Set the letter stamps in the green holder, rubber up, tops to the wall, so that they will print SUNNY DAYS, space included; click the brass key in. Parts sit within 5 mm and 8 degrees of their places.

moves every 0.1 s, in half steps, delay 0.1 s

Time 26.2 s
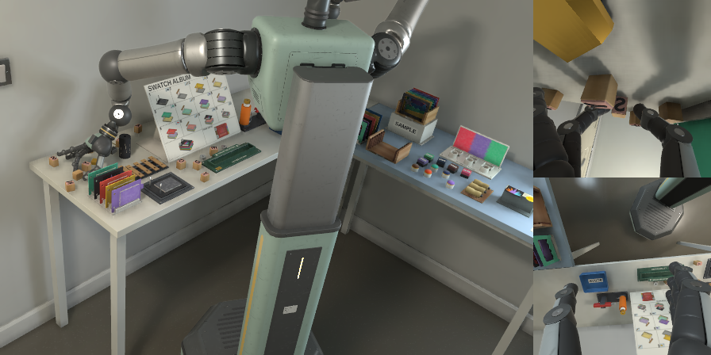C532 R571672712500600500434500425126t500425645i523574647m500574647r477574647e641576696 L381758637454574451579509440031t500526645i523398629m500476646r477399630e415653621

hold
L503500500
hold
L503500497
hold
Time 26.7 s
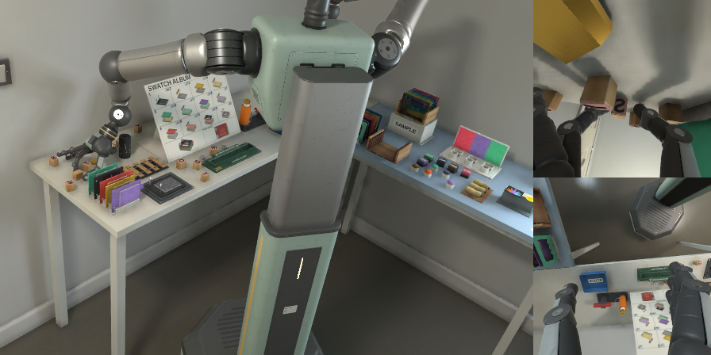C532 R571672712500600500434500425126t500425645i523574647m500574647r477574647e641576697 L381758637454574451579509440031t500526645i523398629m500476646r477399630e415653621

hold
hold
L498496504498502501500
L496496508498506501500t500499500m500501500
Lt500496500m500504500
Lt500492500m500508500
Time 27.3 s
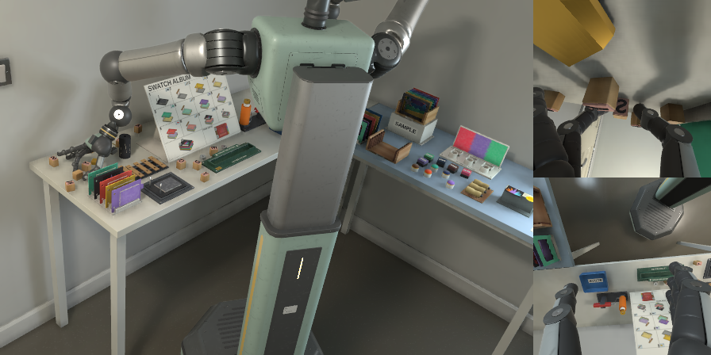C532 R571672712500600500434500425126t500425645i523574647m500574647r477574647e641576697 L381758638452573452578509438031t500525645i523398629m500477646r477399630e415654622

Lt500490500m500510500
Lt500497499i500501501m500504499r500499499
Lt500501500i500499500m500499500
Lt500498499i500501501m500504498
Lt500494498i500504504m500510497r500501501
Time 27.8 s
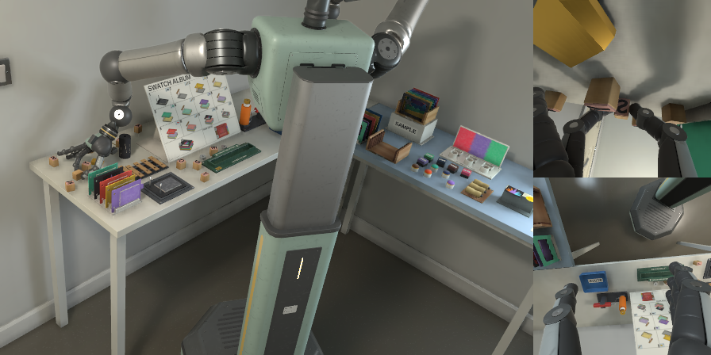C532 R571672712500600500434500425126t500425645i523574647m500574647r477574647e641576697 L381758638452573452578509438019t500520644i523397629m500483646r477399631e415654622

Lt500490497i500507506m500515495r500505504
L502492499503500497500i500507506r500507506
L500484497507500496500i500507506m500512496r500507506e487476490
L497480497514500491500i500507505r500506505e476460471
L497480497524500485500r500505504e467452441
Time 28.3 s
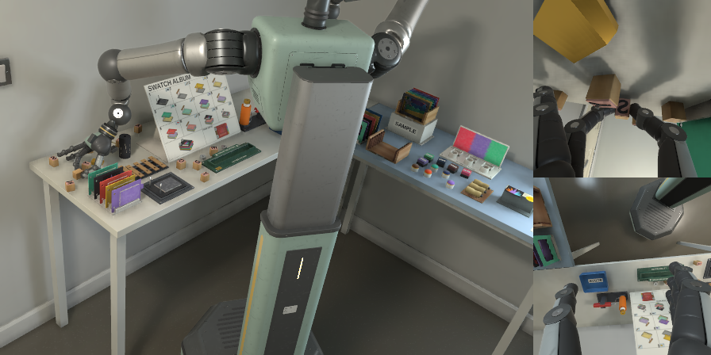C532 R571672712500600500434500425126t500425645i523574647m500574647r477574647e641576697 L381756638454576455578510438015t500518644i523407637m500485646r477406636e412648618

L496484493530500480500i500504503
L495486491535500476500i500504503r500502502
L495488491538500477500
L495490494538500477500i500501500
L495492494538502477500r500501501
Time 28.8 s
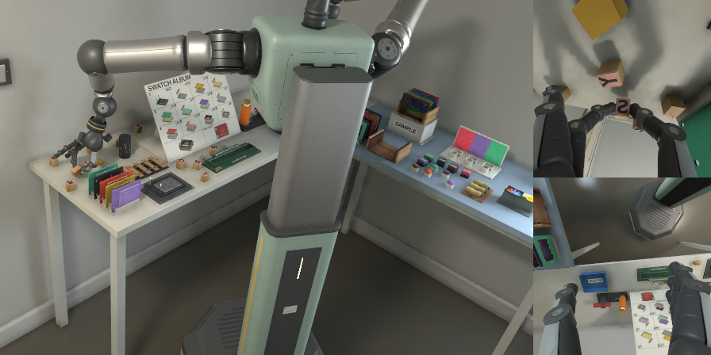C532 R571672712500600500434500425126t500425645i523574647m500574647r477574647e641576697 L380754636472594480580511441015t500518644i523413641m500485646r477411640e405636593

L496494493538502477500r500503502
L495494491538500477500
L495496491539500475500r500501500
L495498491538500477500
L494500489538500477500r500501500
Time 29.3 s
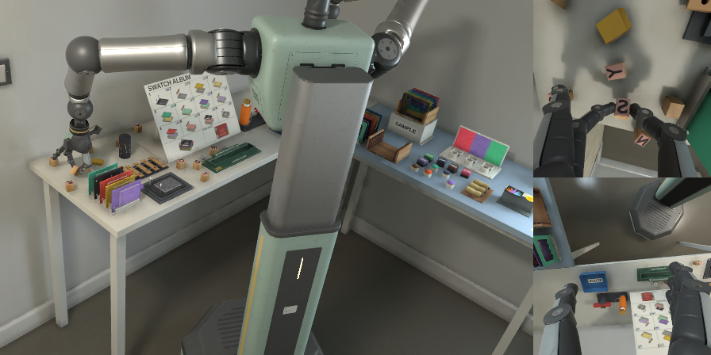C532 R571672712500600500434500425126t500425645i523574647m500574647r477574647e641576697 L380753635495599514583512445015t500518644i523417643m500485646r477414642e407628575

L495500491538500477500r500504502
L497500490538500477500
L498502488538500477500r500505502
L497504490538500477500
L497506490536500478500r500503501
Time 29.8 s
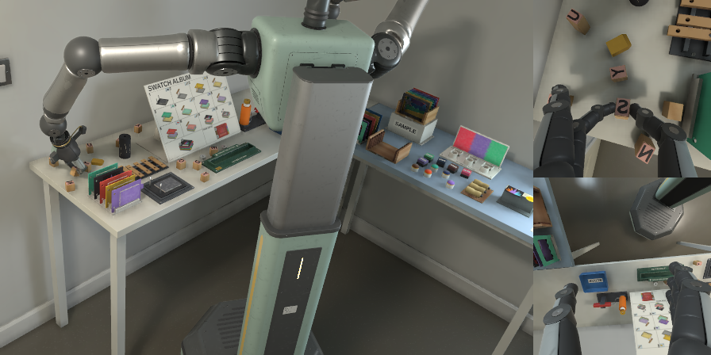C532 R571672712500600500434500425126t500425645i523574647m500574647r477574647e641576697 L379754634517587546586511449015t500518644i523417644m500485646r477419644e407630572

L498506491535502479500r500503501
L501504492530502480500
L503504495524502485500
L505502496514500491500
L506500498
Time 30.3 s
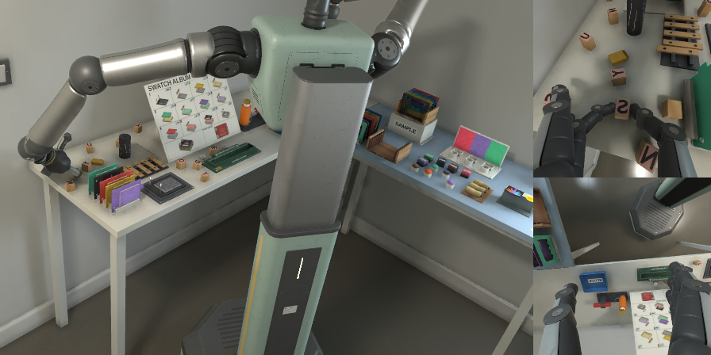C532 R571672712500600500434500425126t500425645i523574647m500574647r477574647e641576697 L378756633531568566587508451015t500518644i523417644m500485646r477422645e410646577

L503496500503498500500
hold
hold
hold
hold
L502502499
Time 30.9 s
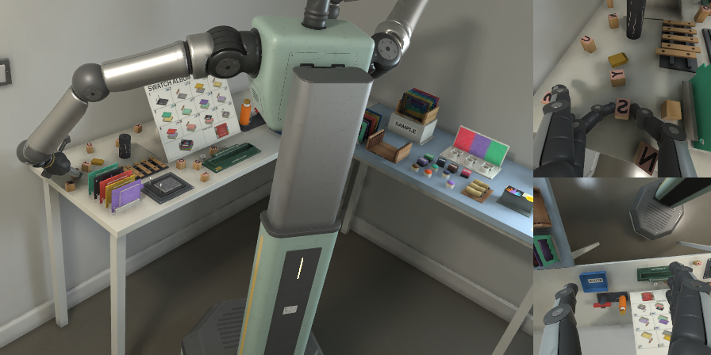C532 R571672712500600500434500425126t500425645i523574647m500574647r477574647e640576697 L378756633531567568587508452015t500518644i523417644m500485646r477422645e410647576

L502506499
L503506500
L503504500t500494498i500496497m500510497
Lt500498499i500498499m500503499
L503500497t500501500i500499500m500499500
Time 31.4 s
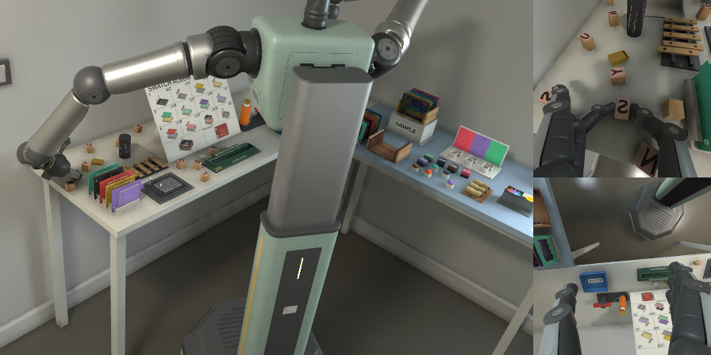C532 R571672712500600500434500425126t500425645i523574647m500574647r477574647e641576697 L378757633531567568587508452016t500518644i523417644m500484646r477422645e411649577

hold
Lt500501500
Lt500501500m500499500
Lt500504500i500497498m500496500r500495498
Lt500508500i500492495m500492500r500489495
Li500487491r500486492
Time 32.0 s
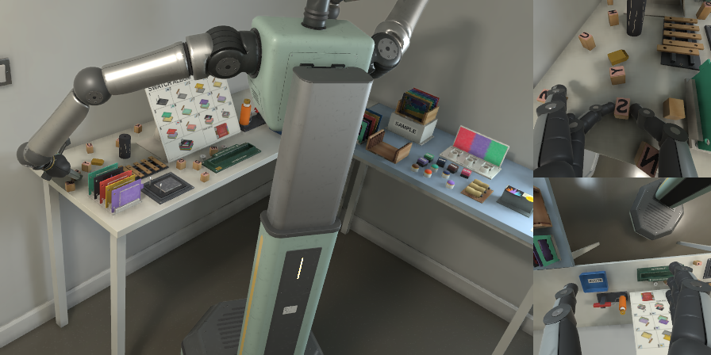C532 R571672712500600500434500425126t500425645i523574647m500574647r477574647e640576697 L378758633531567568587508452025t500522644i523414642m500479646r477418643e411649577

Lt500505500i500487491r500487492
Li500491493r500487491
Li500493494r500490493
L503494500r500493494
L503476500i500497497r500496497
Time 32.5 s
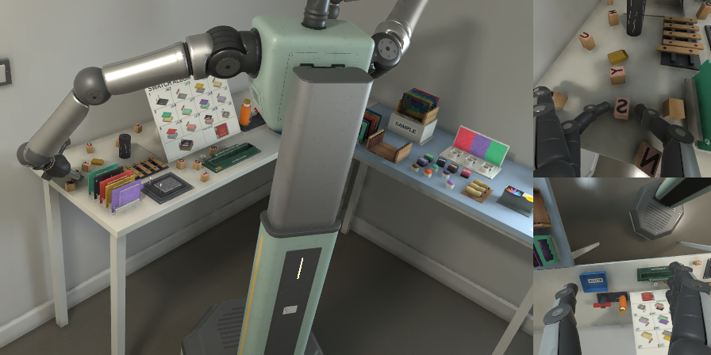C532 R571672712500600500434500425126t500425645i523574647m500574647r477574647e641576697 L378758633531567568587508452034t500527644i523400632m500475646r477400632e411649577

L500456500501504502500i500497497
L501444502504514515500r500496496
L503440500506526529500i500496496r500497497
L503446500509542545500r500497497
L503458500509554555500i500497498r500496497
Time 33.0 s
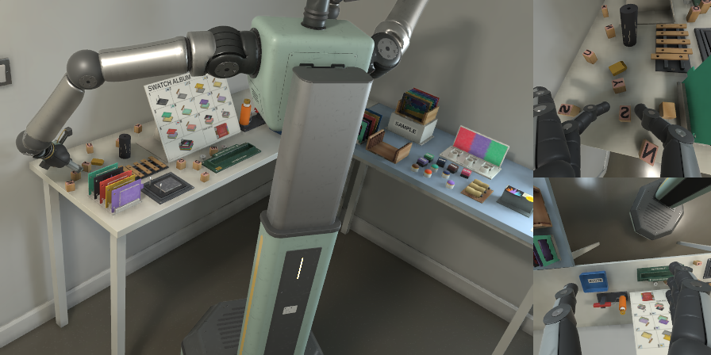C532 R571672712500600500434500425126t500425645i523574647m500574647r477574647e641576697 L378744633529570565573527437035t500527644i523400632m500475646r477400632e408630571

L503470500509562558500
L502476499509564558500i500497497r500498498
L500480500510566556500
L501482502509568555500i500499499
L503484500506570555500
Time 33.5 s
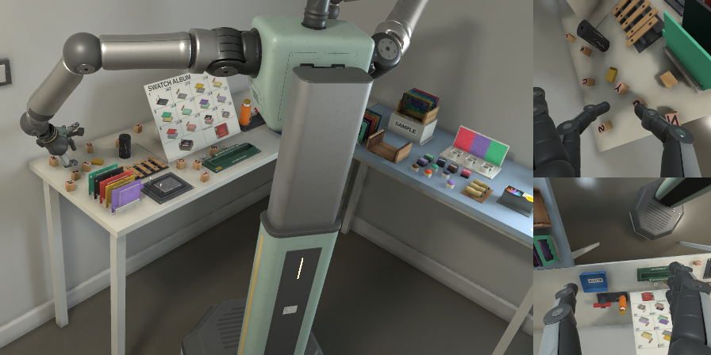C532 R571672712500600500434500425126t500425645i523574647m500574647r477574647e640576697 L378739633526578556511556418035t500527644i523397629m500475646r477397629e409622566

L503484500506570552500
L501486502505572550500
L503488500504572549500
L503488500504574546500
L501490502503574544500
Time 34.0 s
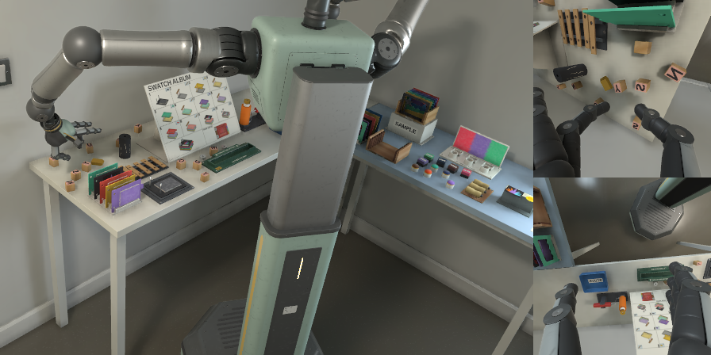C532 R571672712500600500434500425126t500425645i523574647m500574647r477574647e640576697 L378736633520588544427543447035t500527644i523397629m500475646r477397629e409618565

L503492500502576540500
L503490500501578538500
L504492502501580538500
L503492503499580537500
L503494500498580533500
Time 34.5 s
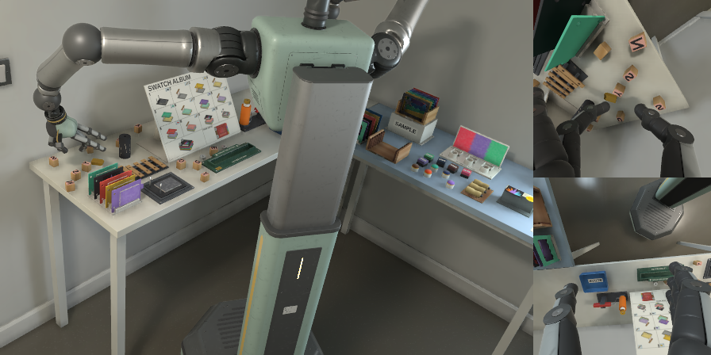C532 R571672712500600500434500425126t500425645i523574647m500574647r477574647e640576697 L378734633515593533401514507035t500527644i523397629m500475646r477397629e409617566

L503494500497582531500
L503496500496582529500
L503496500496582527500
L504498502495582525500
L504500502494584524500
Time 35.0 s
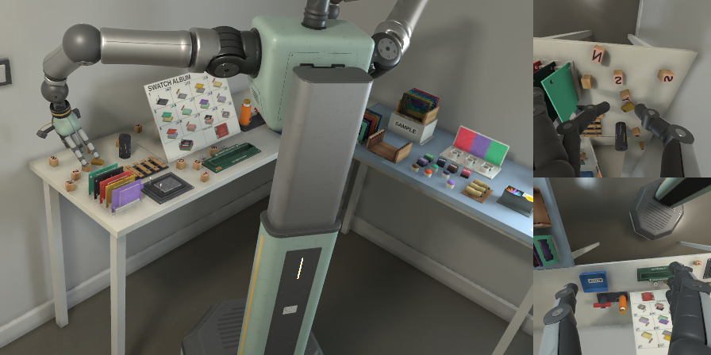C532 R571672712500600500434500425126t500425645i523574647m500574647r477574647e640576697 L378734633509598519441490580035t500527644i523397629m500475646r477397629e408619569

L503502500493584519500
L503506500491584518500
L503510500490584516500
L504516499490584513500
L503522500490576510500
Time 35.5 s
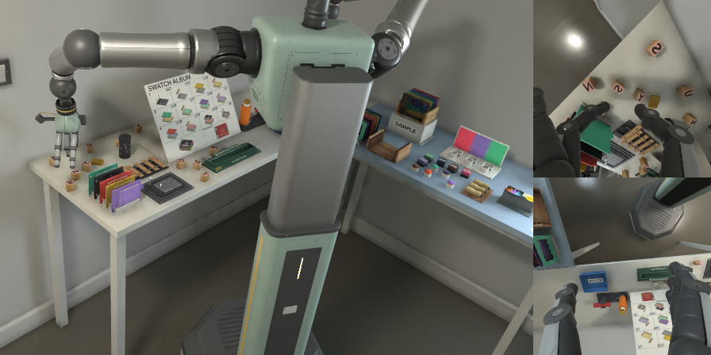C532 R571672712500600500434500425126t500425645i523574647m500574647r477574647e640576697 L378736633503600506520494598035t500527644i523397629m500475646r477397629e407625573

L502530499491564508500
L503536500494546505500
L502534499497526503500
L503522497498512501500
hold
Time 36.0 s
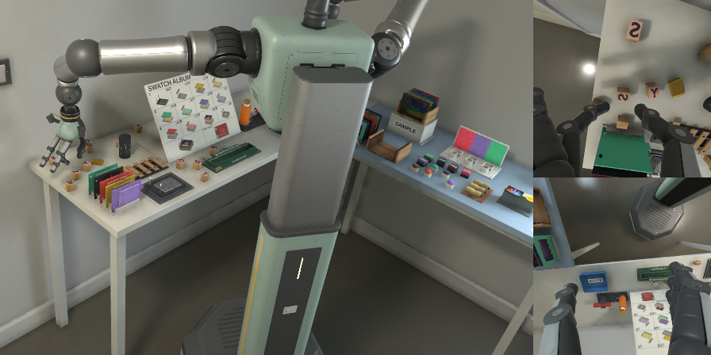C532 R571672712500600500434500425126t500425645i523574647m500574647r477574647e641576697 L377745633501600500554500584035t500527644i523397629m500475646r477397629e406632578

hold
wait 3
L502496499
hold
hold
hold
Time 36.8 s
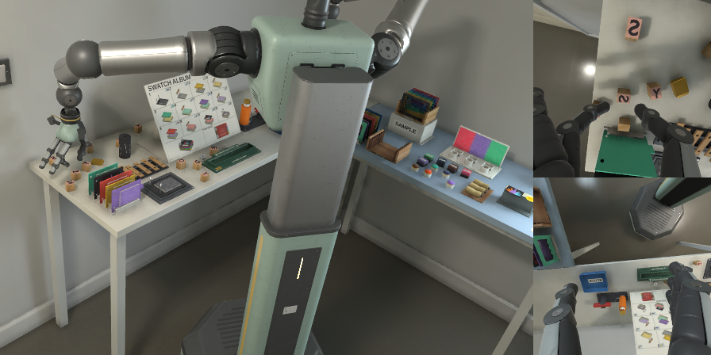C532 R571672712500600500434500425126t500425645i523574647m500574647r477574647e641576697 L377745633500600500554500584035t500527644i523397629m500475646r477397629e406632578

L504516499500502500500
L507532499
L507540499498502501500
L504538499t500499500m500501500
L503526500501500502500t500496500m500505500
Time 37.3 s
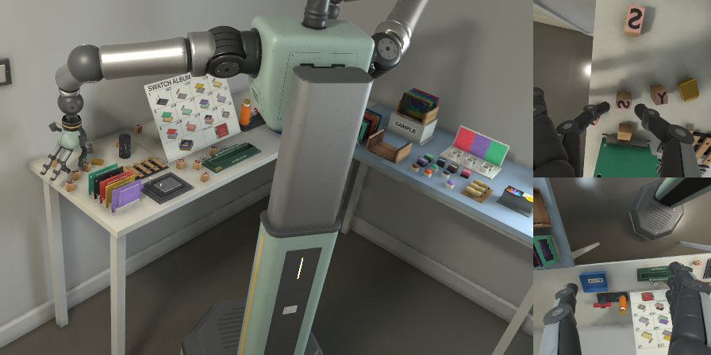C532 R571672712500600500434500425126t500425645i523574647m500574647r477574647e641576697 L378753634500600499555500583034t500527644i523397629m500475646r477397629e407637580

L503516497t500492500m500508500
Lt500494500m500504500
Lm500504500
L502498499t500501500m500501500
Lt500498499i500502502m500507498r500502502
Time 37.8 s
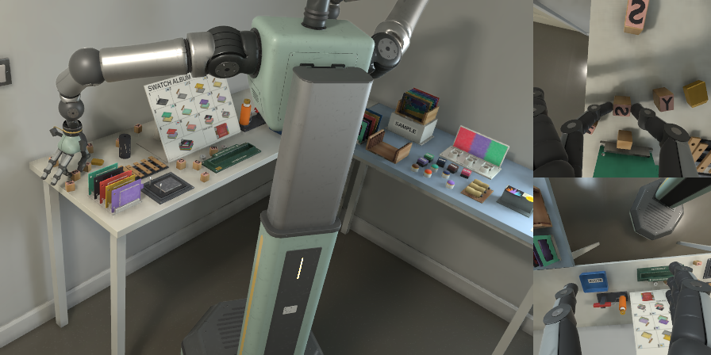C532 R571672712500600500434500425126t500425645i523574647m500574647r477574647e641576697 L378756633500600500555500583024t500522645i523397629m500480647r477397629e407638581

L503494500t500494498i500506505m500512496r500506505
L503476500t500491497m500514495
L506454501i500506505r500506505
L516432507500498500500t500491497i500506505r500506505
L531418516500494500500i500506505r500506505
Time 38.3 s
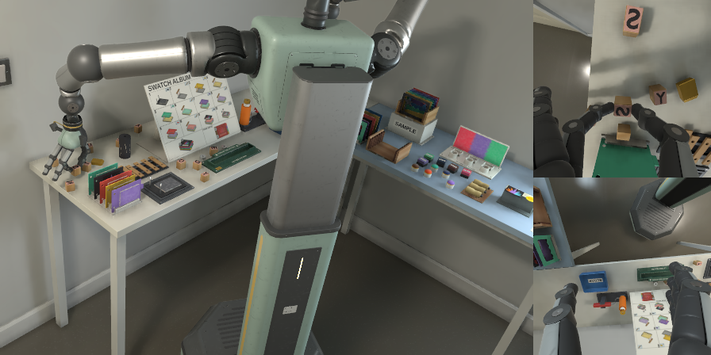C532 R571672712500600500434500425126t500425645i523574647m500574647r477574647e641576697 L380745635500600500554500584021t500521644i523405636m500482646r477405636e406633578

L554416531500488500500i500507505r500507505
L578426544499482498500
L593446553499478498500
L604464560499474498500i500504502r500502501
L607478560499472498500i500504502r500503502
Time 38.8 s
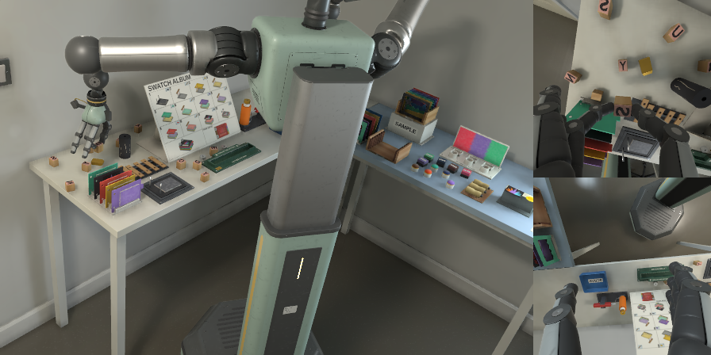C532 R571672712500600500434500425126t500425645i523574647m500574647r477574647e640576697 L403729648500600500537500593021t500521644i523413641m500482646r477412640e406630579

L609488560500470500500i500504502e498540551
L611494562500466500500i500505503r500503502e498536564
L609498563499466498500i500505502r500501500e500532578
L609502563499466498500e503524591
L612506563499464498500e507514603
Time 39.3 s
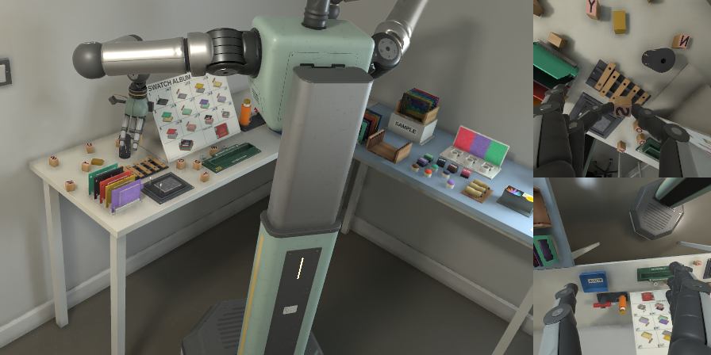C532 R571672712500600500434500425126t500425645i523574647m500574647r477574647e640576697 L433729665500600500506500600021t500521644i523420644m500482646r477415642e406639597

L612508563499464498500i500503501r500503501e514504611
L611508562500464500500r500505502e522496617
L611510562500462500500e530488621
L611512562500462500500r500505502e542476629
L611512562500464500500e555472629
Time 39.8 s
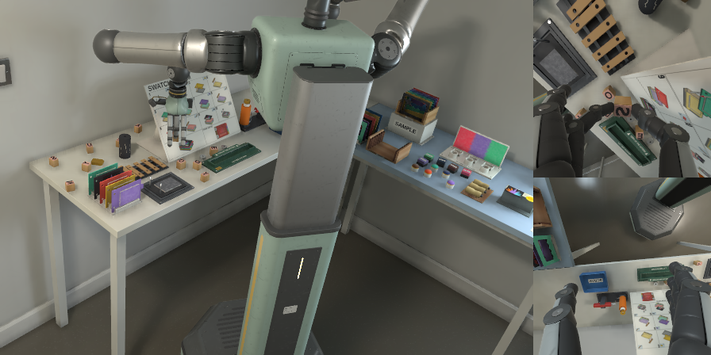C532 R571672712500600500434500425126t500425645i523574647m500574647r477574647e640576697 L460731681500600500475500597021t500521644i523422645m500482646r477420644e413637630

L608512559499466498500e567476621
L607514557499466498500e574492608
L608514559500466500500e581514594
L608514559500466500500e587524584
L608516559500468500500e596510582
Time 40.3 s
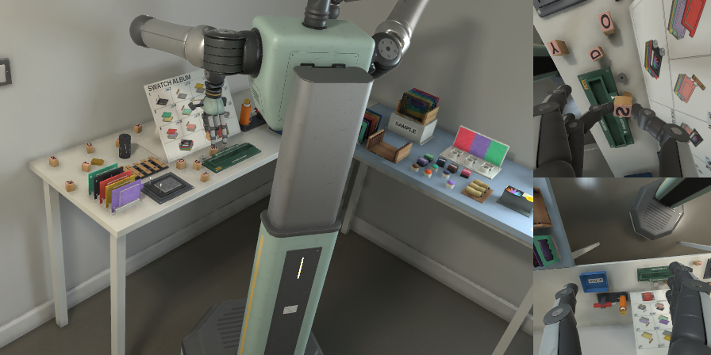C532 R571672712500600500434500425126t500425645i523574647m500574647r477574647e641575697 L492736699500600499443500582021t500521644i523422645m500482646r477422645e434636658

L608516559500470500500e604508575
L605516558502472499500e602516561
L599518553502476499500
L584518545500480500500
L564520533500484500500
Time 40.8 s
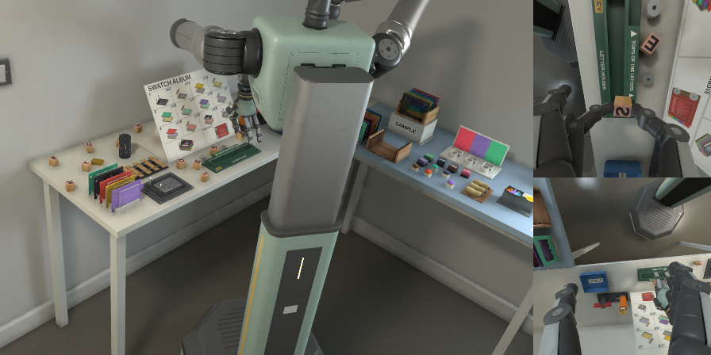C532 R571672712500600500434500425126t500425645i523574647m500574647r477574647e641576696 L516741713499600499427500568021t500521644i523422645m500482646r477422645e462640674

L541520521502490499500
L520514509
hold
hold
hold
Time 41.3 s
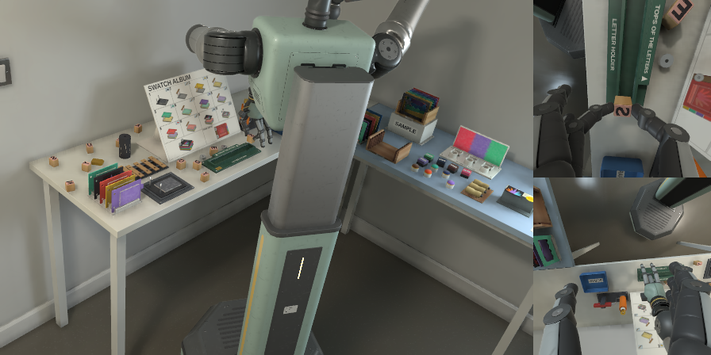C532 R571672712500600500434500425126t500425645i523574647m500574647r477574647e640576696 L522744716500600500424500565021t500521644i523422645m500482646r477422645e469643676

hold
hold
hold
L497498497
hold
L497498497
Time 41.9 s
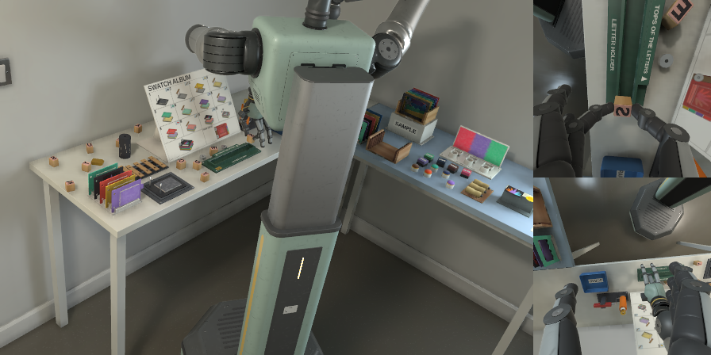C532 R571672712500600500434500425126t500425645i523574647m500574647r477574647e641576696 L522744717500600500424500565021t500521644i523422645m500482646r477422645e469643675

hold
hold
L496512501501500502500
L495524504504502502500
L497530503
L498528501
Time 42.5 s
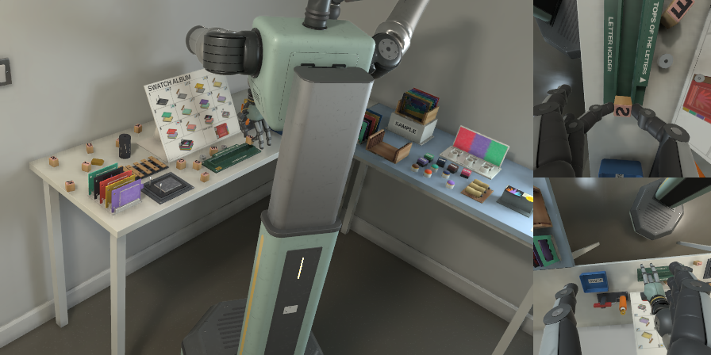C532 R571672712500600500434500425126t500425645i523574647m500574647r477574647e641576696 L521748717499600502424498565021t500521644i523422645m500482646r477422645e470645675

L500524500
L500518500t500493498m500510497
L499512498t500498499m500503499
L499506496t500501500m500499500
hold
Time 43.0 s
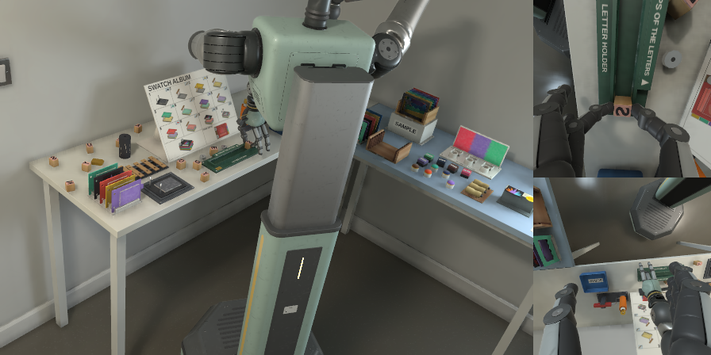C532 R571672712500600500434500425126t500425645i523574647m500574647r477574647e641576696 L521753718499600502424498565022t500522644i523422645m500482646r477422645e472648675

Lt500501500m500499500
Lt500501500
L499498498t500503500m500497500
Lt500504500m500496500
Lt500503500i500498499m500497500r500498499
L497488497i500488494m500497500r500488494
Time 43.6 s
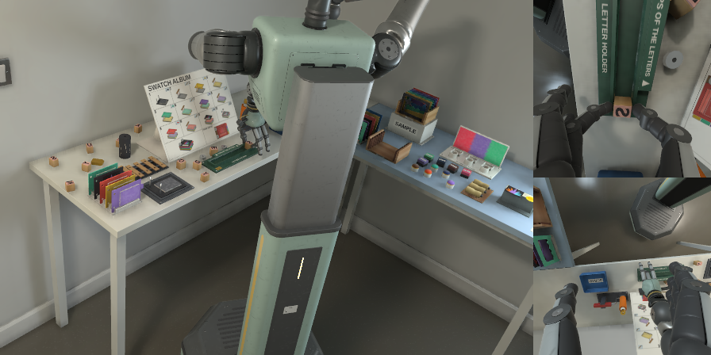C532 R571672712500600500434500425126t500425645i523574647m500574647r477574647e641576696 L521753718499600502424498565031t500526644i523422645m500477646r477422645e472648675

L495470494i500483491r500483491
L482464476i500486492m500498500r500486492
L459470448498504501500i500487491r500487491
L437478427497506503500i500491492r500491493
L421480414497506503500t500501500i500493494r500493494e412482466
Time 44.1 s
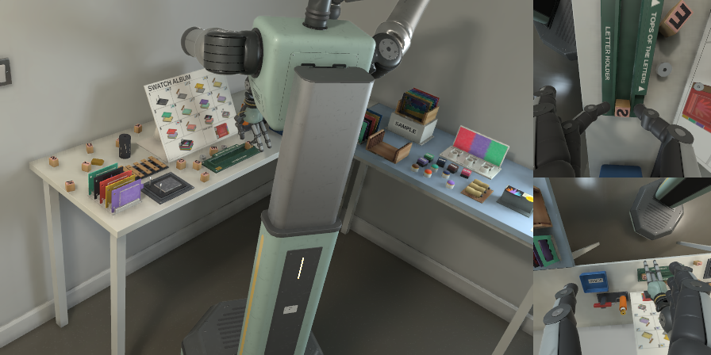C532 R571672712500600500434500425126t500425645i523574647m500574647r477574647e641576696 L515747710498600501426498567033t500526644i523403634m500475646r477403634e458644672

L413482411497508503500i500497497e407480457
L410480413497510503500i500496496e410478450
L407480419495510504500i500496496r500497497
L403480424495510504500
L396480428495510504500
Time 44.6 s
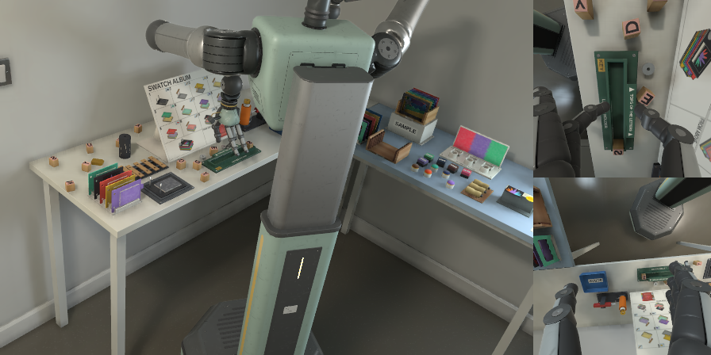C532 R571672712500600500434500425126t500425645i523574647m500574647r477574647e641576697 L488741685495600498432498573034t500527644i523401633m500475646r477400632e433638657

L394480437495510504500
L388480442494512505500e432466424
L388480450494512505500e442468423
L383482456495512504500i500496496e448468418
L381482466495512504500
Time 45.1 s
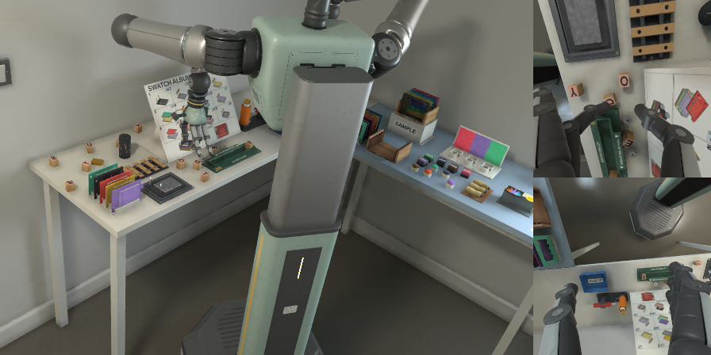C532 R571672712500600500434500425126t500425645i523574647m500574647r477574647e641576696 L457736671491599494440500580034t500527644i523402633m500475646r477400632e414629634

L377482474495512504500
L379484483495512504500
L376486491494512505500i500496496
L379488499495510504500
L376492504495510504500
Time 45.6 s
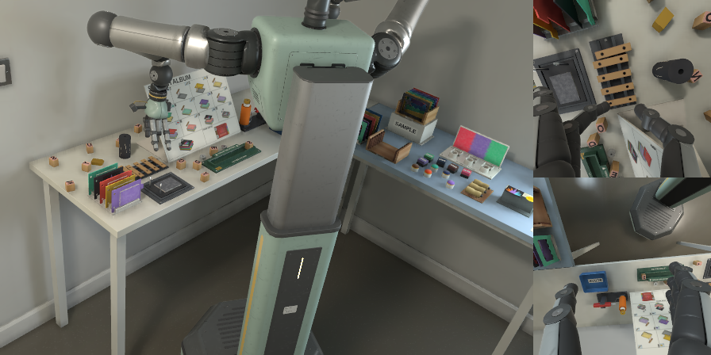C532 R571672712500600500434500425126t500425645i523574647m500574647r477574647e641575697 L423732667488599490449502586034t500527644i523402633m500475646r477400632e407625616

L376494510495510504500e499490498
L378502518497510505500i500496496e504490517
L380510527498508504500e508504532
L391522528497508503500e514518545
L408536527e519528557
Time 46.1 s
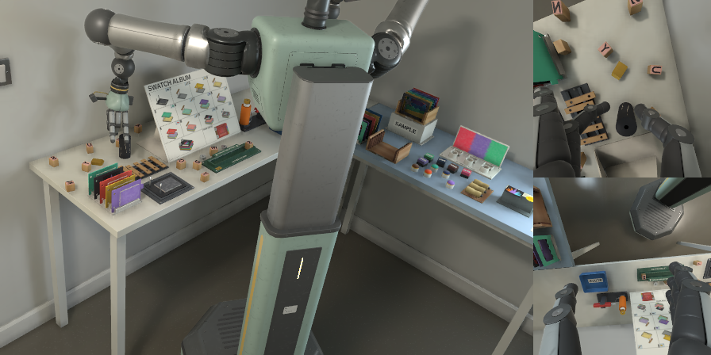C532 R571672712500600500434500425126t500425645i523574647m500574647r477574647e641576697 L392734672485598487456505590034t500527644i523402633m500475646r477400632e408625620

L436546519500504503500i500496496e521532553
L465548511
L487536503
L499516498
Li500496496
